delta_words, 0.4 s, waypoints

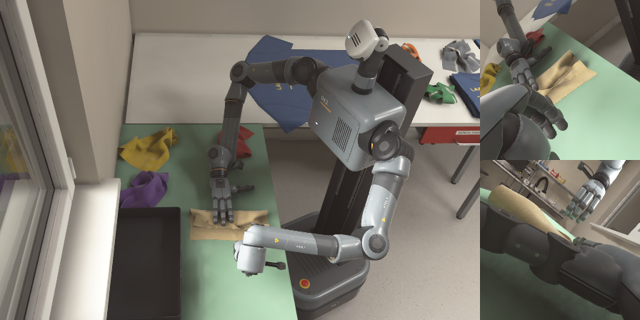R 51 1390 1066, 5 90 -43, 8 -43 -90, 96, tips 124 2 32, 34 146 93, 6 153 101, -22 145 96. L 124 1287 796, 0 100 0, 8 0 -100, 41, tips 17 -18 123, 26 -75 125, 6 -75 124, -15 -75 121. Base. Camera 2133, 6 72 70, 100 -8 0

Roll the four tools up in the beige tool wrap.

R down 4 near 8 tipaway 0t500499499i500499501m500499501r500500501 L up 1 away 1 tipaway 0 open 1t500500500i500500500m500500500r500500500
